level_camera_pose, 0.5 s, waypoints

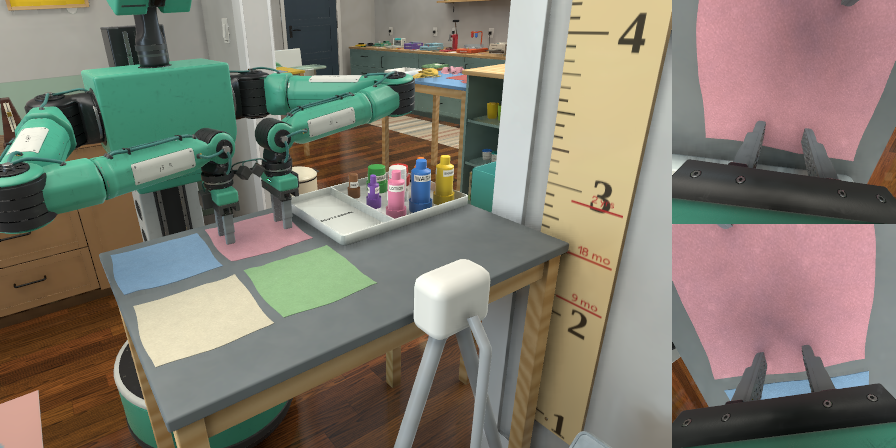R -276 467 1006, -1 100 1, 51 1 -86, 43. L -152 468 1076, -1 100 0, -51 0 86, 44. Base. Camera 489, -2 41 91, 100 5 0
R431617502499600501551501414043 L462617519499600500449500586044 B500500500

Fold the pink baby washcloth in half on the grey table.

R431619502499600501551501414043 L462619519
